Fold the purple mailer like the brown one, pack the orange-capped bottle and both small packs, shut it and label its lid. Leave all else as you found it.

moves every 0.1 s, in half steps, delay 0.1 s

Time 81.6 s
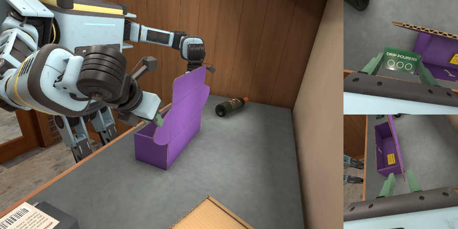C524 R490557367532569565589502454032e403535363 L525581476500600500454500411084e514520552

L447498383e497502391
L447502383e489500388
L447506386e481504391
L459542410e476524413
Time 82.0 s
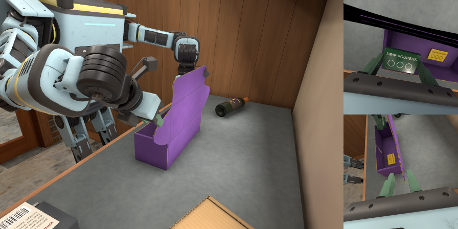C524 R490557367532569565589502454032e403535363 L513581451500600501454501411084e512520527

L472584440e472544440
L486614472499500502500e475556467
L498620492e477560485
L501608503e479554493
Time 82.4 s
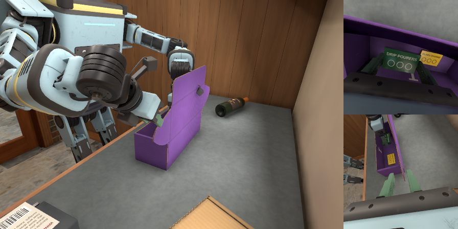C524 R490558367532569565589502454032e404535363 L509602443499600501454500411084e506531517

L501578503e482538495
L502542501
hold
hold
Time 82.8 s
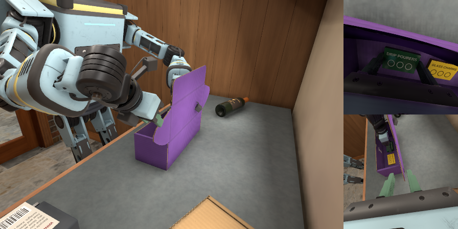C524 R490557367532569565589502454032e403535363 L509613443500600500454500411084e503537516

hold
L499500502500500500514
hold
hold
hold
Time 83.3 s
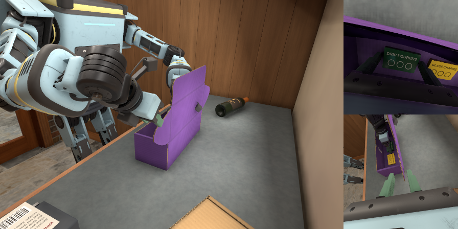C524 R490557367532569565589502454032e403535363 L509613443500600500454500411098e504537517

L500494500
L499452502
L496400503
L498372503e527436517
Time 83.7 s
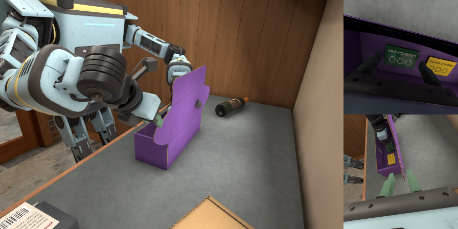C524 R491557367532569565589502454032e403535363 L509602443500600500454500411098e506532519

L497376510e525434516
L513402537500500500500
L532434573
L549468601
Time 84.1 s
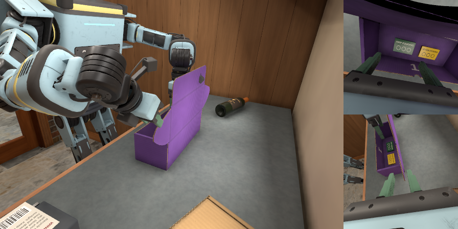C524 R490558367532569565589502454032e403535363 L512581451500600500454500411098e512521528

L555490614500500500497
L556502616502500501497e510490609
L555502614e502486607
L555502614e492490604
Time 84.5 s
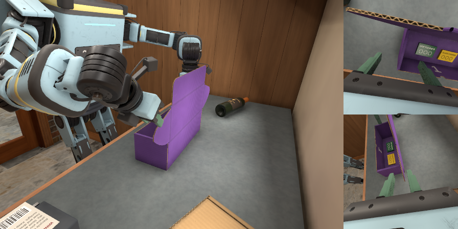C524 R490557367532569565589502454032e403535363 L524580476500600500454500411095e515519552

L554502615e487492601
L556502616e481490595
L556502616501502498500
L562498610500508496500
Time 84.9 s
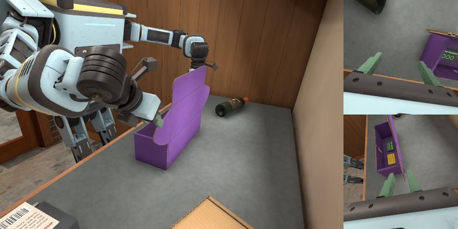C524 R491557367532569565589502454032e403535363 L536580501500600499454499411095e511517573

L564504607502518497500
L568504587503536495500
L567502561503552490500
L561504539502560488500
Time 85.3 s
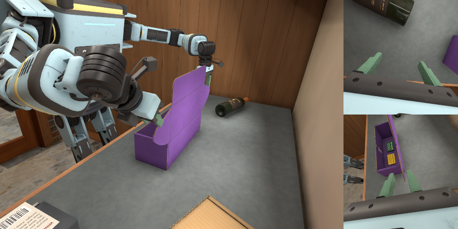C524 R490557367532569565589502454032e403535363 L550581519504600500433503425095e507516583

L553504520502562488500e499492506
L549502511503562486500e502492501
L547502506503562486500e501498498
L544502504502560488500e499500497
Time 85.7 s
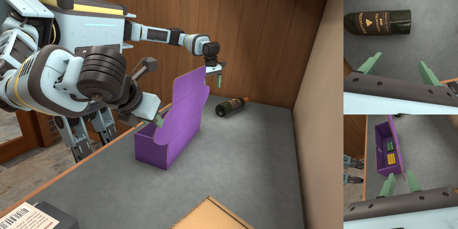C524 R490557367532569565589502454032e403535363 L561581523513599497408511463095e507515584

L543504501502560488500
L543504501502560488500
L543504501502562488500
L543502501501562487500
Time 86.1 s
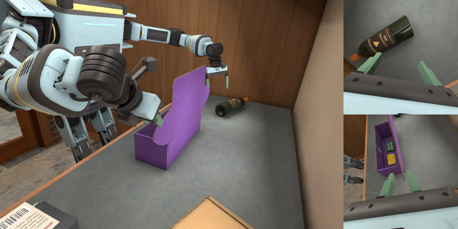C524 R490557367532569565589502454032e403535363 L570582523519598491402520507095e507516582

L543502501501562487500
L541502500502562488500
L541504500502562488500
L541504500501562489500
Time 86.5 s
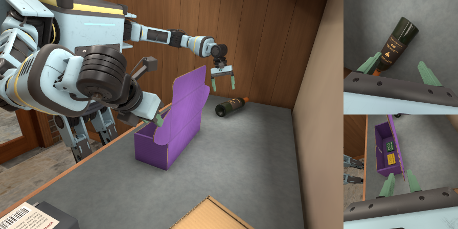C524 R490557367532569565589502454032e403535363 L580583523522596482418528549095e508518580

L537504503501558489500e509502480
L525500500500538491500
hold
L502498501
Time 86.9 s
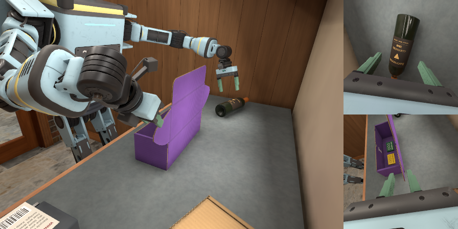C524 R491557367532569565589502454032e403535363 L585583523521595476436532570095e509518577

hold
L500508500
L512544495
L523586488
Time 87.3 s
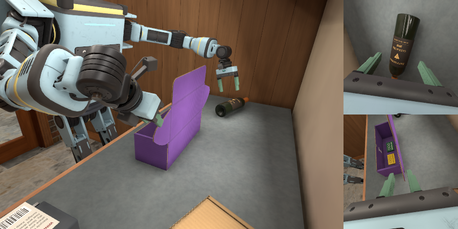C524 R490557367532569565589502454032e403535363 L586586523522595476436532570095e510520575

L525596484500498500500
L520578484
L515560486
L510552487500500500500
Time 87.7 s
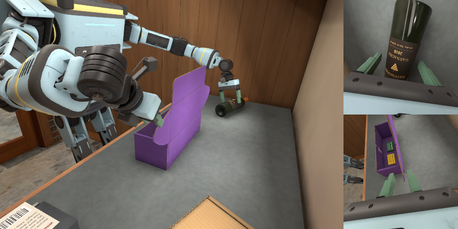C524 R491557367532569565589502454032e403535363 L591604520522595476436532569095e511529562

L507534492
L502514497500500500460
L500500500500500500460
L499500502500500500460
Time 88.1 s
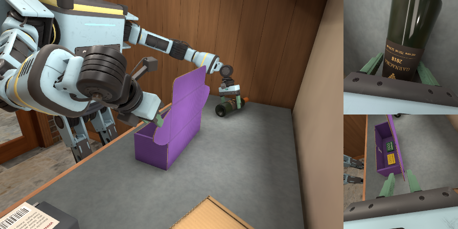C524 R490557367532569565589502454032e403535363 L592608519522595476436532570076e511532557

L499500502500500500490
L499500502500500500490
L499500502500500500490
hold
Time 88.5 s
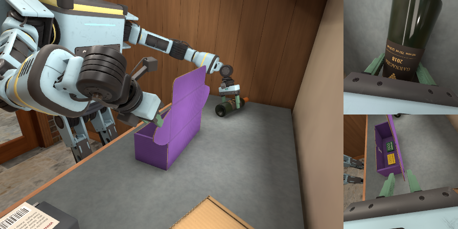C524 R490557367532569565589502454032e403535363 L592608519522595476436533569076e511532557

hold
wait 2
L496470503502498501500
L488442505502496501500e502462545
L470422504503492502500e499448568
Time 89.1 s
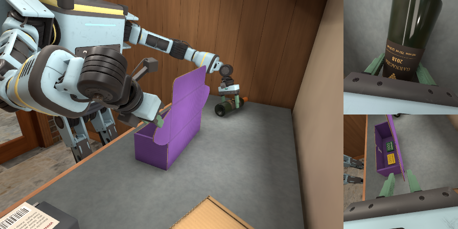C524 R491558367532569565589502454032e403536363 L590604520521595478434531569076e511529562

L441422508504486505500e492450580
L418436511507482508500e483460582
L410434514508480511500e479460573
L402438511509480512500e478462563
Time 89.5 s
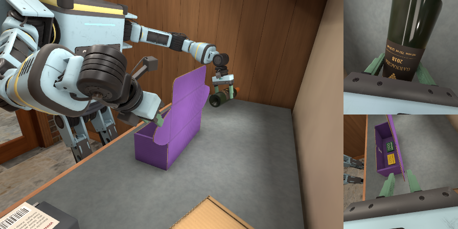C524 R491557367532569565589502454032e403535363 L574591522517597485424523561076e508520579

L399438512509478512500e479466557
L399440500508478511500e483472543
L399444484506482510500e490478526
L408450455505486507500e502482501
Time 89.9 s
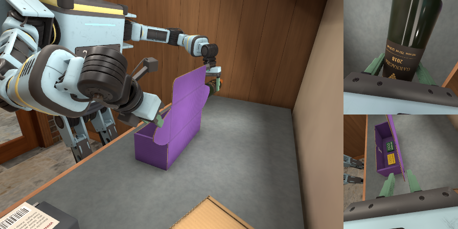C524 R491557367532569565589501454032e403535363 L553581522510599494414512549076e504514588

L418468429503492506500e516492472
L432478409501496503500e525498452
L442482399500500500500e529502436
L446486396e530504425
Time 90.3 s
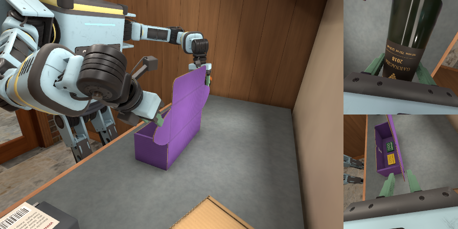C524 R491557367532569565589502454032e403535363 L537578505508600496411508545076e509514579

L446486396e528502422
L446488396e524502417
L445488398e521504413
L447486399e516502410
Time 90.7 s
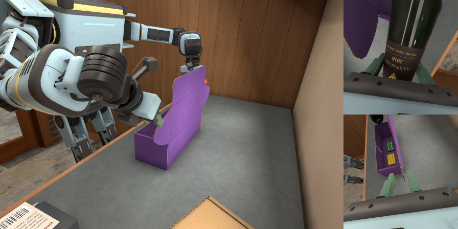C524 R491557367532569565589502454032e403535363 L526576483508600496411508545076e514515561

L444490400e510502405
L445488398e504500403
L444488400e498500402
L446490401e491500401
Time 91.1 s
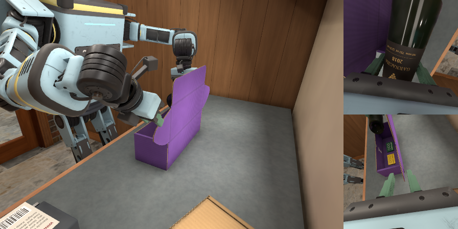C524 R491557367532569565589502454032e403535363 L514576462508600497411508545076e515516540

L446488401497500501500e485498400
L446490401e478500400
L448494400e470502398
L452498397e460500395
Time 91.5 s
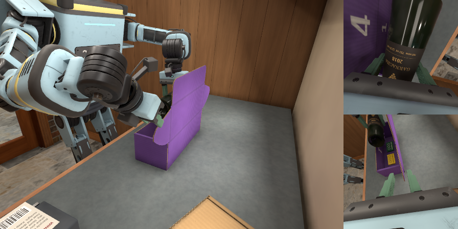C524 R491557367532569565589502454032e403535363 L503576440508600496411509545076e510517518

L455504397e450502396
L466504421e457502421
L484498463500500500500e479498460
L498494495e498498492
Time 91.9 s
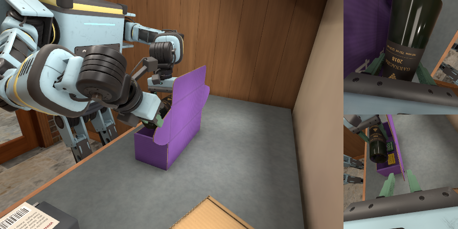C524 R490558367532569565589502454032e403535363 L496577423508600496411509545076e501517502

Le502496501
hold
L503506499502502501500
L509538496
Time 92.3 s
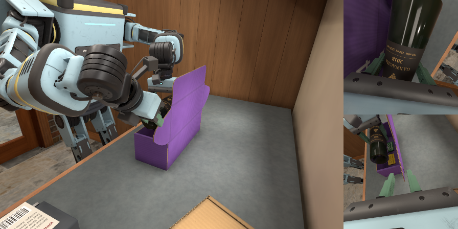C524 R491557367532569565589502454032e403535363 L497578424507600496411508546076e501518502

L512558495503500504500
L510560499503498504500
L504554497501500503500
L501552498e487526490
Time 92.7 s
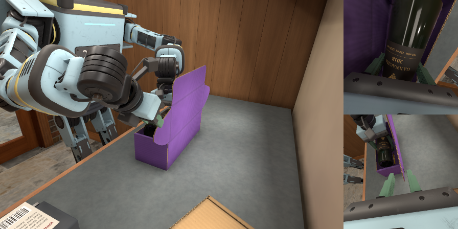C524 R491557367532569565589502454032e403535363 L499592423505600497411505546076e498526500

L500548500e489522491
L500538500e491518492
L500526500e492514493
L499516502e497508494
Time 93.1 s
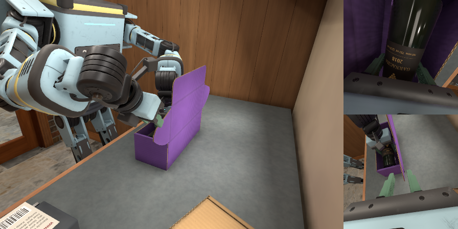C524 R491557367532569565589502454032e403535363 L499603422505600497411505546076e496531499

L499508502e497504496
Le499500497
hold
hold
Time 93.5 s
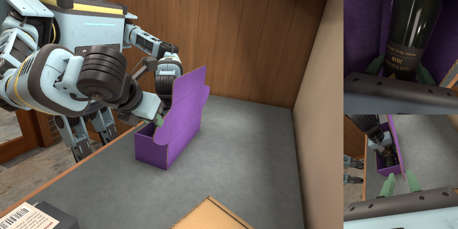C524 R491557367532569565589502454032e403535363 L499605423505600497411506546076e495531499

hold
L500500500500498500510
L500500500500498500508
hold
hold
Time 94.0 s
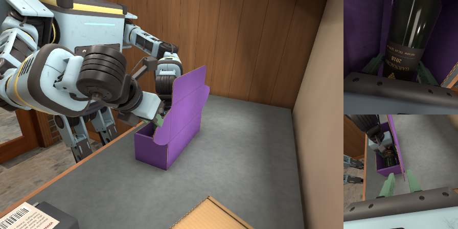C524 R490557367532569565589502454032e403535363 L499604422505600497411506545084e495531499

L498474503
L495426504
L499388511500502500497e533440519
L502384524497502501500e539438533
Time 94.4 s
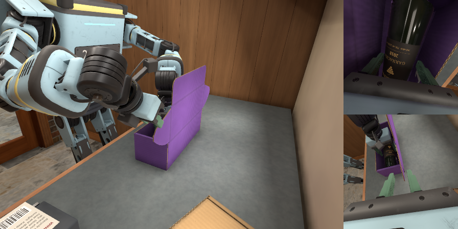C524 R491558367532569565589502454032e404535363 L498594423504600497411505545081e499525501

L517408551494500503490e549456564
L534438579489500508500e555478602
L545462599485500510490e555494627
L547468604482500511500e543498636
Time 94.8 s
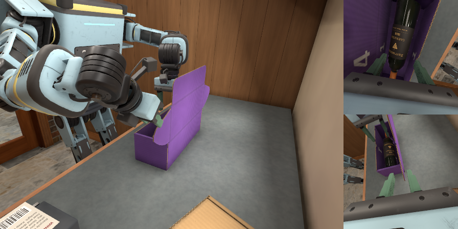C524 R490558367532569565589502454032e403535363 L503577435501600491411505546064e510518521

L547470604484500512490e529498636
L545470603484500512500
L545472603485502510491
L547470604483502509500
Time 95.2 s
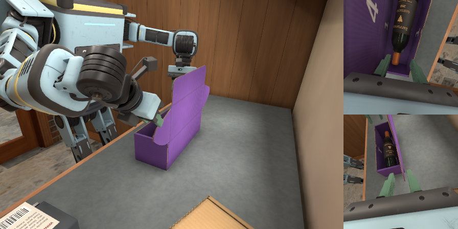C524 R490558367532569565589502454032e403535363 L513570458493597478411503545044e515519550

L550468599479500513494
L557466590470500520500
L570462576460502526500e471504596
L582460558450504532500
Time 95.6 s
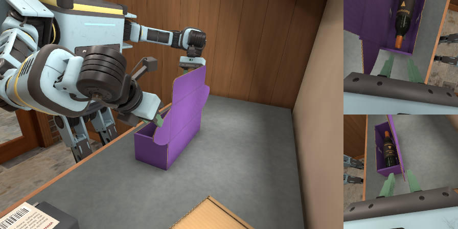C524 R490557367532569565589502454032e403535363 L524563478481590460411501545035e510519575

L590470523454502529500
L595492482469502519500
L576504462482502511500
L536506472
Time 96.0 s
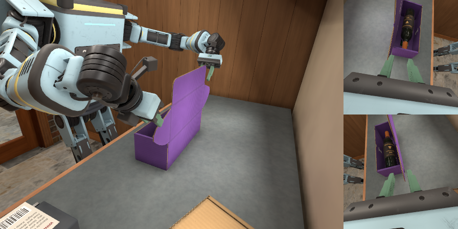C524 R490557367532569564589502454032e403535363 L544558481467570437411499546035e511524569

hold
hold
hold
L501502498
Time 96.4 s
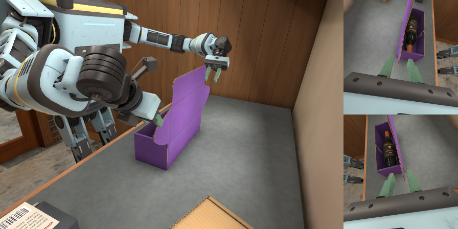C524 R490557367532569565589502454032e403535363 L547559479466569436411498546035e511524567

R502504501 L500504496
R514520517 L490520481
R526540535500500500494 L481540464500500500491
R525542537 L482542462
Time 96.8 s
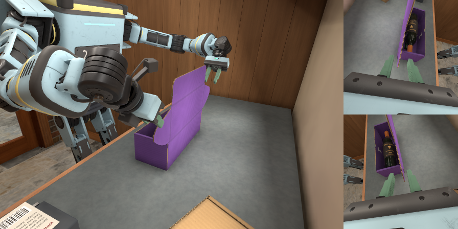C524 R492560370532569565589502454032e405537364 L545562476466569437411498546035e511527565

R516526525500500500472 L490526474500500500472
R505510512 L493510487
R500504504
hold
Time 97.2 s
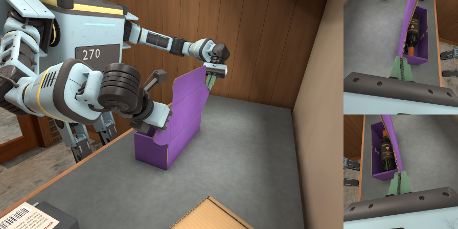C524 R495565374532569565589502454002e406540366 L543567471466569437411498546003e511528563

R502502501500502500500 L497500501500498500500e501494507
R494502506500522500500 L489502503500478500500e493492542
R484502512497546501500 L480502507503454499500
R478502520497558501500 L473502508501444498500
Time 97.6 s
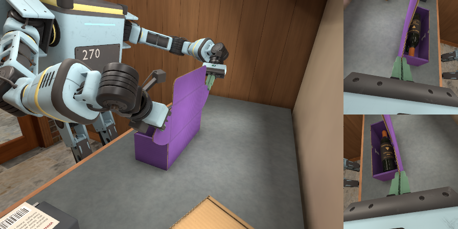C524 R494565375538569561584502445002e397542364 L542567472474570433406498535002e509527572

R478500522499558502500 L472502505503444499500
R483500522499554502500 L476502502503446499500
R487500523499550502500 L478502499503448499500
R489500524500548500500e458510502 L479502497503450499500e490500517
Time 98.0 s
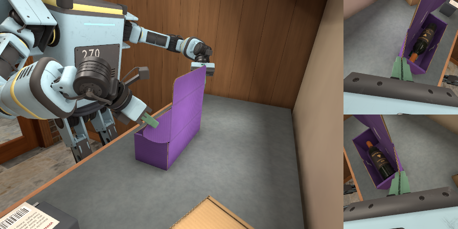C524 R490565379560570539554501416002e380545362 L536567473503570428400499495002e505524584

R491500525500546500500e474528513 L480502495502452501500e491522504
R493500528499550502500e492546526 L481502494502448501500e493546487
R496500532499554502500e507546529 L480502491502442501500e494562469
R499502534499558502500e524544532 L480502487502436501500e503564446
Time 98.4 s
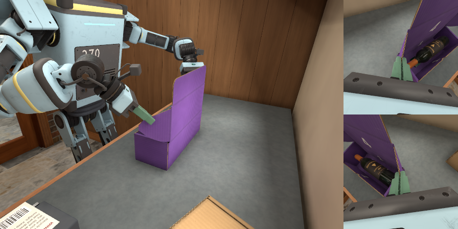C524 R488565384570570513518501402002e377553366 L530567471528570435409499459002e503533582

R503502536499564502500 L482502483502432501500
R507502536500568500500 L482502479500428500500
R513502535500568500500 L486502476500426500500
R512504532499560497500 L488504477498432499500
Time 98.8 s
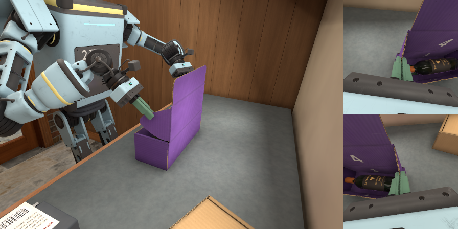C524 R488565391567570477468500405002e391563377 L524567467556570457439500421003e505545561

R504506525498544492500 L489508487495450493500
R494514519491524479500 L487516499487470481500
R480524516483506465500e431526505 L483526514481488464500e480528519
R470534513477494455500e391520494 L481534521478500453500
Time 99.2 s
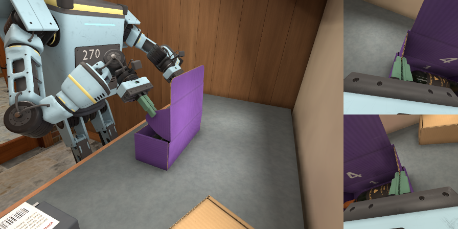C524 R488567396566560455443501418002e390570384 L521569464574560471464498407002e502552553

R470538508474488453500e383514496 L483540522478506449500
R474542506471490454500e395512507 L487544520478506449500
R479544504473494455500e419514518 L491544516480504450500
R484542505478496462500 L495542513482502458500
